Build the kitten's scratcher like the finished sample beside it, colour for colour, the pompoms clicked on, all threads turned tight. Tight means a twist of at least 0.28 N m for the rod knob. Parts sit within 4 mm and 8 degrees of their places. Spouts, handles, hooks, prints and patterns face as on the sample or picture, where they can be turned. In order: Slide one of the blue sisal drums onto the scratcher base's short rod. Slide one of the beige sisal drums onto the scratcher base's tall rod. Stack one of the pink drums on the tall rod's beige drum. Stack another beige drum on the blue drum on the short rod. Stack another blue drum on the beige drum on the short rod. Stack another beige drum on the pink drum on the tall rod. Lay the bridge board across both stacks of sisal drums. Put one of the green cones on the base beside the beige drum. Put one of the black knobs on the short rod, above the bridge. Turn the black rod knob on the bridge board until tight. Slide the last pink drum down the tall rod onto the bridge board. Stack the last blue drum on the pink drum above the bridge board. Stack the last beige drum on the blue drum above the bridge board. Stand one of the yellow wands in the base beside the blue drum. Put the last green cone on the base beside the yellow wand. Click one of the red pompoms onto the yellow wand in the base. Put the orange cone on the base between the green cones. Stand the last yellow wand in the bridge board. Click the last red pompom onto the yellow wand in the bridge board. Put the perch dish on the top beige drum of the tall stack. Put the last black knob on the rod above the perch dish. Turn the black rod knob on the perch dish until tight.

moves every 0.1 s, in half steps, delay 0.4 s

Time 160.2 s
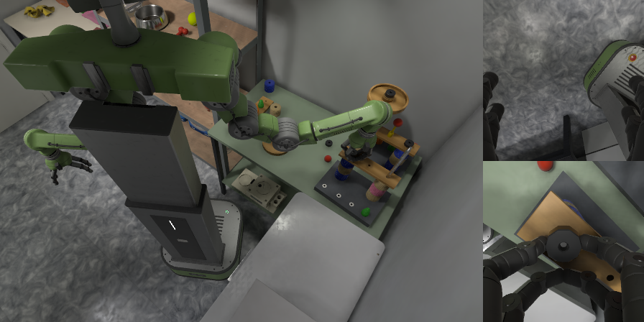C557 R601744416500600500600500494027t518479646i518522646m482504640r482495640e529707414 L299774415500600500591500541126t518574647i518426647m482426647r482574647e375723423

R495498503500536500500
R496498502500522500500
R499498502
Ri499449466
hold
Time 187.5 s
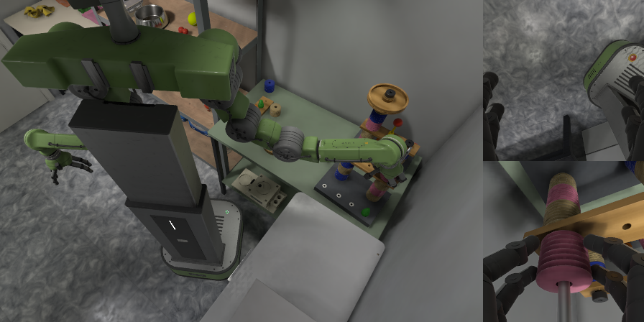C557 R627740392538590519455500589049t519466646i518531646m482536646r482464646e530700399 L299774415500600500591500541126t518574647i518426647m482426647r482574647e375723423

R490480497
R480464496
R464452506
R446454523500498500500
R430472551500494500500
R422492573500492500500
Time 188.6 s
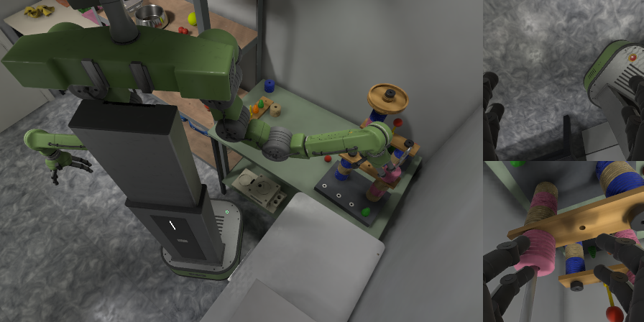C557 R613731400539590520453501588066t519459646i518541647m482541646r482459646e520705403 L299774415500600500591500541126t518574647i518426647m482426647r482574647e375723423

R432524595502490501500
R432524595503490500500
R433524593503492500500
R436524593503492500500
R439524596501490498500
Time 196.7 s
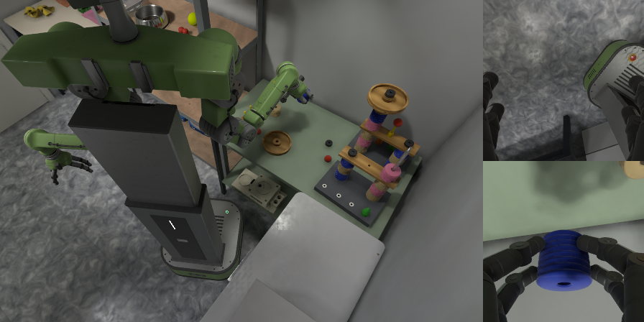C557 R561750504538585535433500574031t519474644i518521644m482535646r482465646e489720427 L299774416500600500591500541126t518574647i518426647m482426647r482574647e375723423

R554446412498512499500
R553446411497512500500
R553446411499510502500
R553446411500510500500
R551446412498510499500
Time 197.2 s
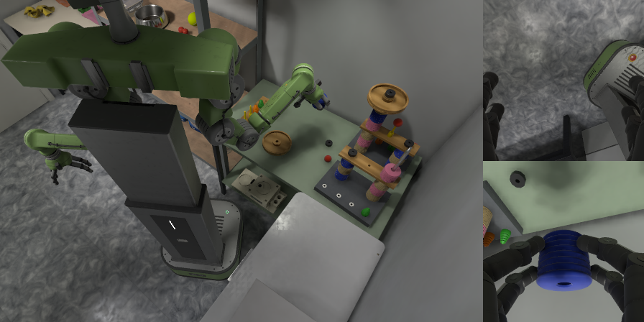C557 R574736482542585532440499580031t519474644i518521644m482535646r482465646e492718423 L299774415500600500591500541126t518574647i518426647m482426647r482574647e375723423

R551446412498512499500
R551444412498512499500
R551444412500512500500
R550446414500510500500
R551446412498510499500
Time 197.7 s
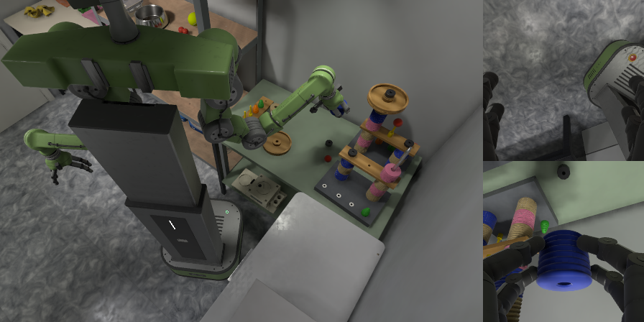C557 R588722459544585528447500585031t519474644i518521644m482535646r482465646e500713421 L299774415500600500591500541126t518574647i518426647m482426647r482574647e374723423

R551444412498510499500
R549446413500510500500
R549446413500512500500
R550446411498512499500
R551446412498510499500
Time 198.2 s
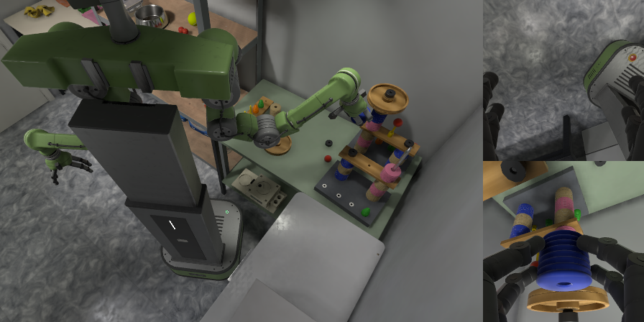C557 R601709437547585524455500589031t519474644i518521644m482535646r482465646e513705416 L299774415500600500591500541126t518574647i518426647m482426647r482574647e374723423

R549450413498510499500
R549452413498510499500
R547458414498510499500
R544468421498510499500
R530494444500508500500
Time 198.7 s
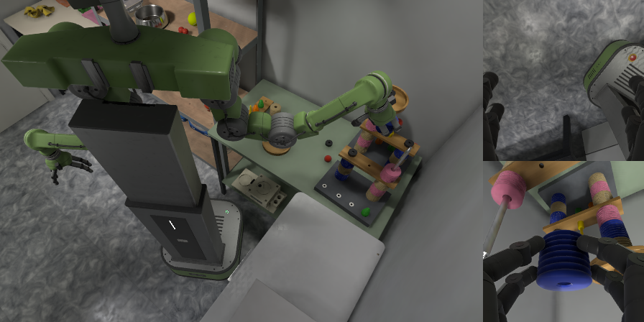C557 R615695414548585519463500593031t519474644i518521644m482535646r482465646e527693408 L299774415500600500591500541126t518574647i518426647m482426647r482574647e374723423

R516514469
R503516490500502497500
hold
R497498503
hold
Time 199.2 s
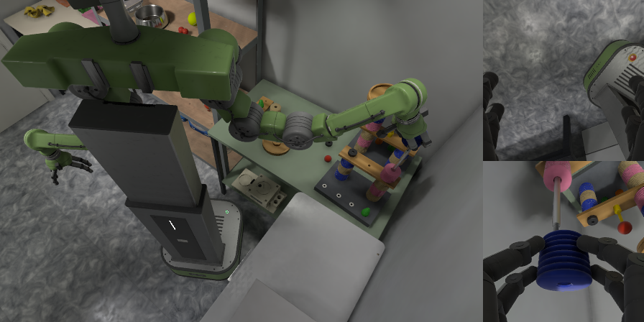C557 R626687394549586515471500596031t519474644i518521644m482535646r482465646e537682398 L299774415500600500591500541126t518574647i518426647m482426647r482574647e374723423

hold
hold
hold
hold
R496498502
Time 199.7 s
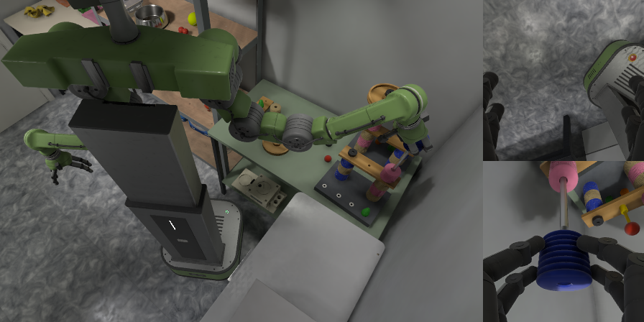C557 R627689392550585515471500596031t519474644i518521644m482535646r482465646e537683398 L299774415500600500591500541126t518574647i518426647m482426647r482574647e374723423

R496502502
R497512500
R498524499
R498532499
R498540499
R499550502
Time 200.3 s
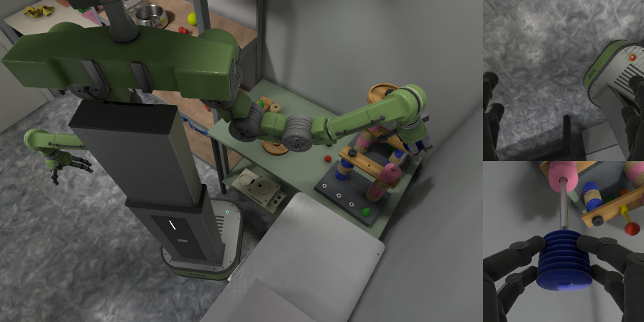C557 R627690392550585515471500596031t519474644i518521644m482535646r482465646e537684398 L299774415500600500591500541126t518574647i518426647m482426647r482574647e375723423

R497566500
R497584500
R497594500
R499596502
R497586500
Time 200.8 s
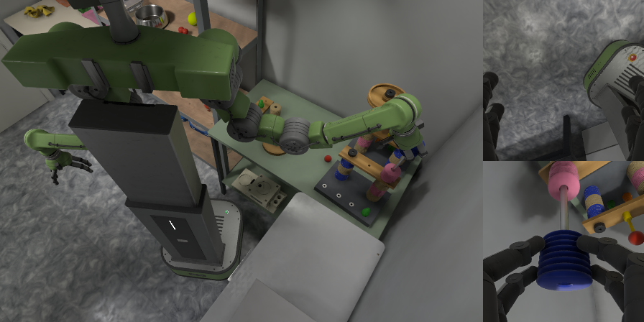C557 R627699392550585515471500596031t519474644i518521644m482535646r482465646e534689398 L299774415500600500591500541126t518574647i518426647m482426647r482574647e375723423

R497564500
R498540499
R497518500
R497506500
Re499486502
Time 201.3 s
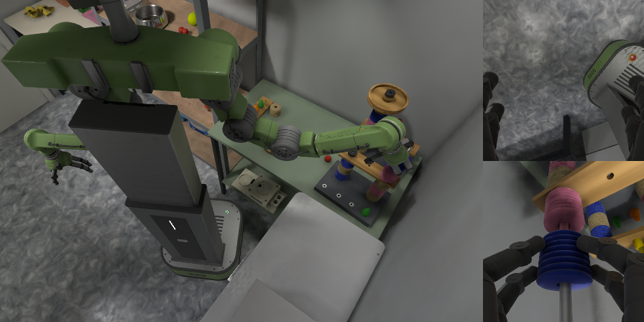C557 R627722392550585515471500596031t519474644i518521644m482535646r482465646e528701400 L299774415500600500591500541126t518574647i518426647m482426647r482574647e375723423

hold
hold
hold
hold
R500498500t500499501i500501501m500487498r500513498
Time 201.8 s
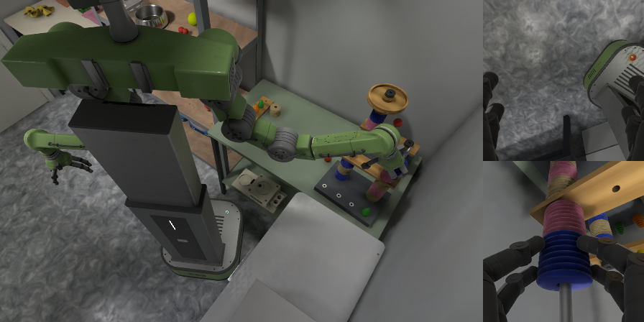C557 R627727392550585515471500596031t519474644i518521644m482535646r482465646e526702400 L299774415500600500591500541126t518574647i518426647m482426647r482574647e375723423

Rt500494501i500507501m500493499r500506499
Rt500488502i500515502m500502500r500498500
Rt500487501i500518502m500505500r500494500
Rm500506500r500494500
Rr500495500
R497496500m500502500r500498500
hold
R493488499
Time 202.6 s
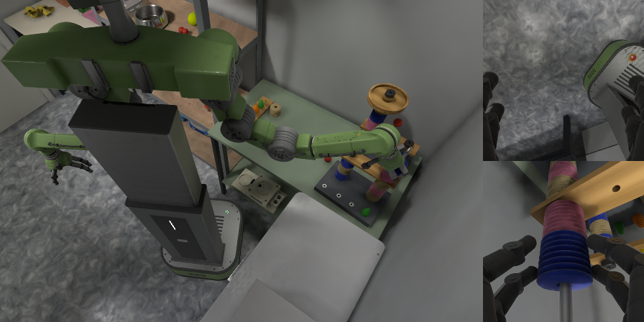C557 R627727392550585515471500596055t519463646i518534646m482538646r482463646e526702400 L299774415500600500591500541126t518574647i518426647m482426647r482574647e375723423

R484474497
R470458501
R453450512499496502500
R443458536500490503500
R437484564500486503500
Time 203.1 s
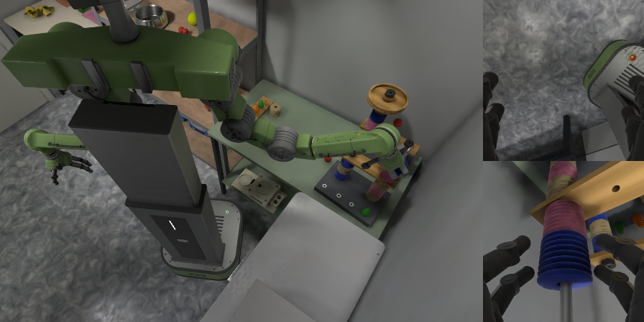C557 R627727392550585515471500596065t519460646i518541647m482541646r482459646e526702400 L299774415500600500591500541126t518574647i518426647m482426647r482574647e375723423

R436508587500484503500
R437522596500482503500
R439526596499482504500
R439530593499482504500
R439534593500482503500
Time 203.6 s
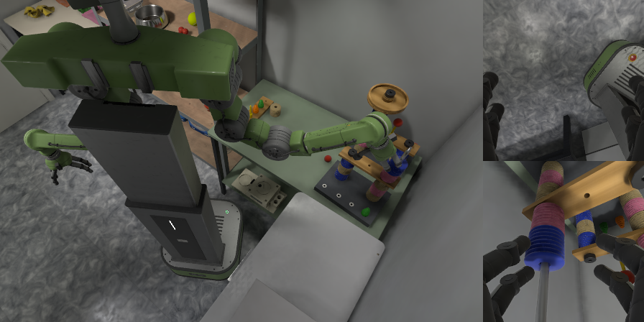C557 R616718398549585517466500594065t519460646i518541647m482541646r482459646e520703403 L299774415500600500591500541126t518574647i518426647m482426647r482574647e375723423

R439536590500484503500
R440536588500484503500
R440536588500482503500
R442540587500482503500
R442542587499482502500
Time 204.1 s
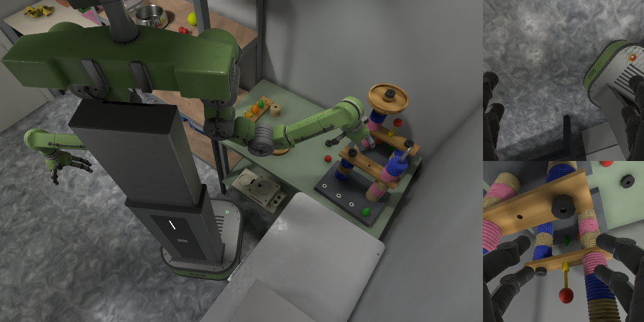C557 R600724422544587523453500588065t519460646i518541647m482541646r482459646e507710411 L299774415500600500591500541126t518574647i518426647m482426647r482574647e375723423

R440542586499484502500
R440540586500484503500
R441542584500482503500
R441544584500482503500
R441544584500484500500
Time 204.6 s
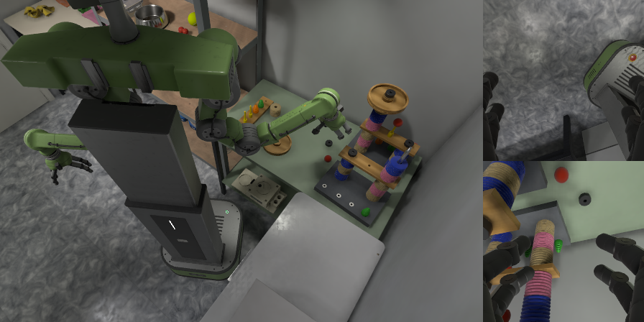C557 R585735445539588528440501580065t519460646i518541647m482541646r482459646e493716416 L299774415500600500591500541126t518574647i518426647m482426647r482574647e375723423

R440546583500484500500
R441544581500482503500
R441544581500482503500
R443546582500482503500
R441550581499484502500
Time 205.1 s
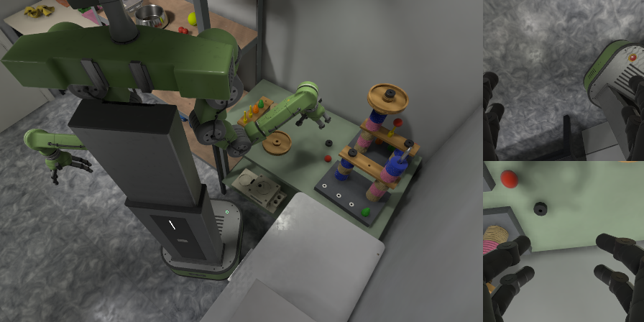C557 R571744465534589532430500572065t519460646i518541647m482541646r482459646e484719416 L299774415500600500591500541126t518574647i518426647m482426647r482574647e375723423

R441550581499484502500
R440550580502484501500
R441550578502482501500
R441552578499482502500
R445554574499484502500
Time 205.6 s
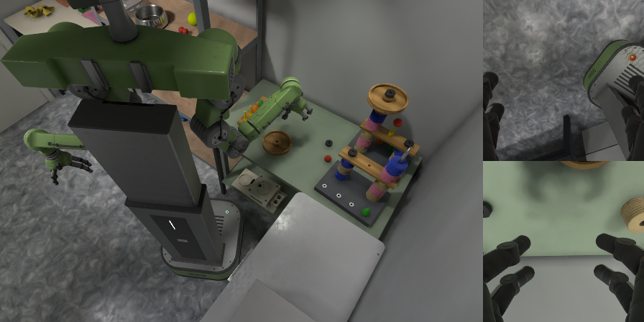C557 R553758488527590535420501560065t519460646i518541647m482541646r482459646e481722417 L299774415500600500591500541126t518574647i518426647m482426647r482574647e375723423

R447554571500484503500
R456548557502486501500
R469540542500490500500
R483528523500494500500
R492512509
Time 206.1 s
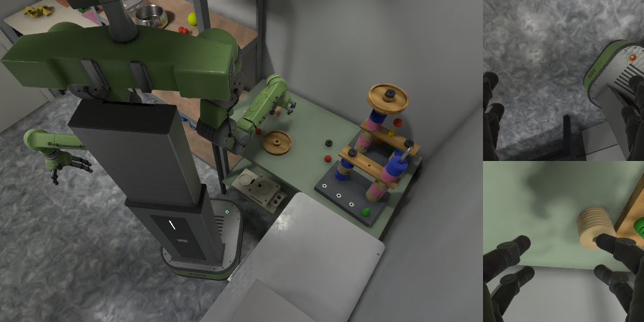C557 R538771509521590537412501547065t519460646i518541647m482541646r482459646e482723422 L299774415500600500591500541126t518574647i518426647m482426647r482574647e375723423

R497502500502498501500
hold
R503500497
R503510497
R503530497
